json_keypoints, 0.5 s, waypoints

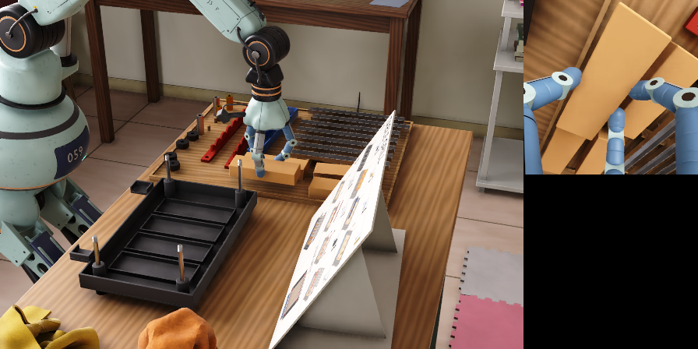R 554 -67 841, 0 -1 -100, -3 100 -1, 44, tips 0 -40 147, 18 18 143, -18 18 143. Base. Camera 1011 -1388 1585, -29 82 -48, 94 33 -1
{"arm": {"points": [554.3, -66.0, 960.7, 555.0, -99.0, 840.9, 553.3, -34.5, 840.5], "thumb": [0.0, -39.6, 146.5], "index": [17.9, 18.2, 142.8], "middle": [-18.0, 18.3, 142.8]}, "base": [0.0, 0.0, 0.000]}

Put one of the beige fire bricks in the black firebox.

{"arm": {"points": [540.5, -131.6, 1050.0, 541.0, -157.2, 930.2, 539.7, -107.5, 929.9], "thumb": [0.0, -16.8, 139.0], "index": [9.8, 3.3, 137.9], "middle": [-9.9, 4.4, 137.9]}, "base": [-0.2, 0.0, 0.000]}
